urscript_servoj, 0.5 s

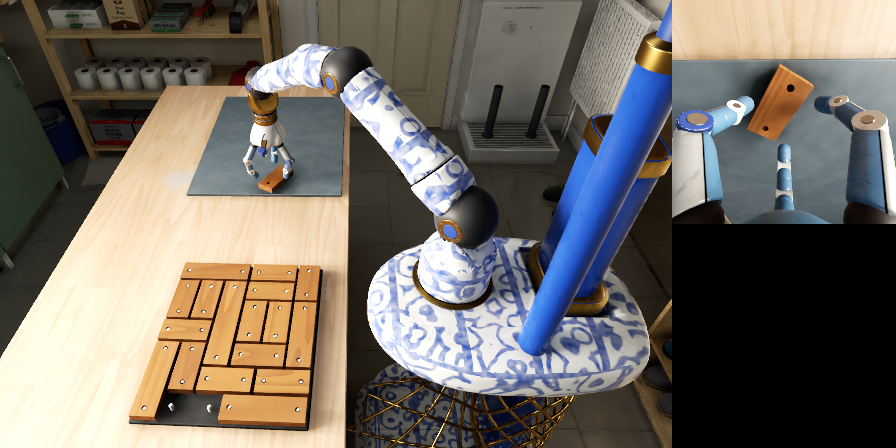R joints 42 52 -6 67 5 61 -17, 478 -414 47, 0 0 -100, 86 -52 0, 77, tips 0 -47 147, 41 23 147, -40 23 147. Torso joints 565. Base. Camera 273 640 822, 2 -73 -68, -100 -2 -1
servoj([0.7272, 0.9083, -0.0986, 1.1738, 0.0886, 1.0618, -0.2897])
rq_move(116)
set_thumb([0.000, -0.047, 0.147])
set_index([0.041, 0.023, 0.147])
set_middle([-0.040, 0.023, 0.147])
set_torso([0.565])
set_base([0.000, 0.000, 0.0000])

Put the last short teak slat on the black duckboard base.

servoj([0.7295, 0.9373, -0.0968, 1.1825, 0.0910, 1.0238, -0.2922])
rq_move(147)
set_thumb([0.000, -0.038, 0.147])
set_index([0.032, 0.019, 0.146])
set_middle([-0.032, 0.018, 0.147])
